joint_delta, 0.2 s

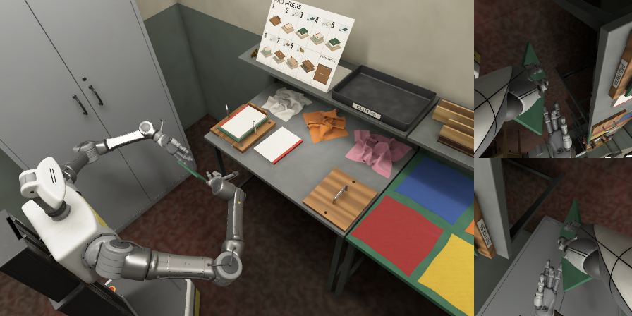R joints 42 45 -47 91 -75 40 -50, 646 -19 847, 30 94 17, 3 17 -99, 21, tips 30 104 101, 28 155 104, 6 128 133, -15 160 101. L joints 33 53 -36 86 -61 53 -70, 650 152 848, 26 -95 18, -4 17 98, 21, tips 30 -105 101, 29 -155 105, 6 -128 133, -16 -166 93. Torso joints 581. Base. Camera 152 -925 2050, 39 52 -76, 69 -71 -14

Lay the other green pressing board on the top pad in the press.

R487487506495510488484501t500499501i500500500m500501500r496497504 L489487506497511492489501t500501500i500500500m500500500r497510512 T521 B500500500
